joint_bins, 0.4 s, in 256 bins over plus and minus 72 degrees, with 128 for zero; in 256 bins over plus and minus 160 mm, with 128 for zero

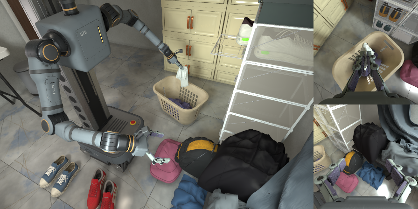R joints 8 29 96 67 -55 140, 615 -237 704, 68 53 -50, 59 -81 -5, 106. L joints -41 67 83 23 -16 65, 364 621 508, 54 30 -79, 49 -87 0, 5. Torso joints 501. Camera 801 -596 1348, -36 62 -70, 89 45 -7

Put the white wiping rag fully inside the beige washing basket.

128 128 128 128 128 128 255 128 128 128 128 128 127 0 99
